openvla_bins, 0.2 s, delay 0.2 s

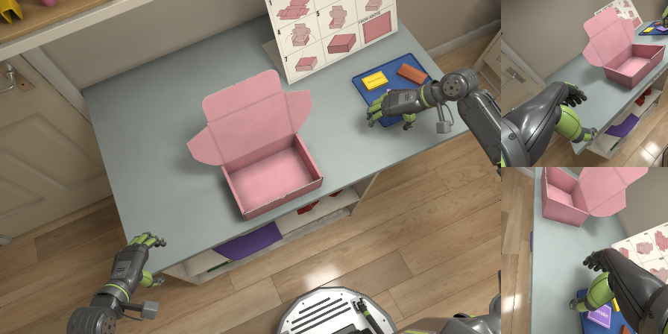R 387 -119 1024, 10 37 92, -97 -17 17, 78, tips 15 0 124, 21 93 126, 4 93 125, -12 94 122, -28 95 107. L -208 216 842, 33 20 92, 9 97 -25, 62, tips 15 -8 124, 21 -85 126, 4 -86 125, -12 -85 121, -27 -88 109. Base. Camera 1867, -9 -38 -92

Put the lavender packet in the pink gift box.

130 125 133 127 127 128 206 128 128 128 128 128 128 128 128 128 128 128 128 128 128 128 130 123 130 127 127 128 166 128 128 128 128 128 128 128 128 128 128 128 128 128 128 128 154 101 128
